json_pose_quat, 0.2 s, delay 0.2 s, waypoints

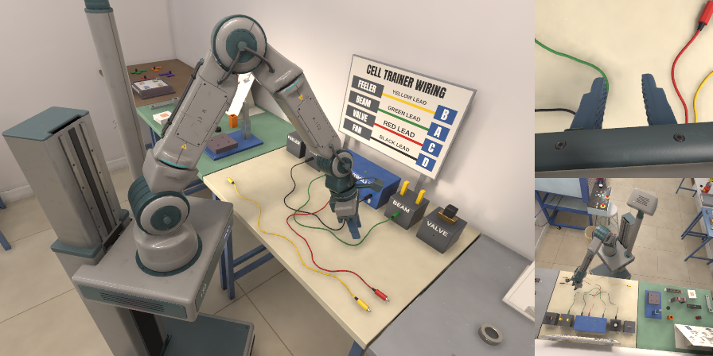R 537 165 950, 42 -5 -91, -12 -99 0, 34. Base. Camera 383 -471 1555, -13 80 -59, 98 18 4
{"arm": {"position": [0.537, 0.165, 0.950], "rotation": [0.011, 0.975, -0.060, 0.214], "gripper": 0.034}, "base": [0.000, 0.000, 0.000]}

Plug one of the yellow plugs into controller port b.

{"arm": {"position": [0.539, 0.079, 0.941], "rotation": [0.044, 0.954, -0.210, 0.208]}, "base": [0.000, 0.000, -0.001]}
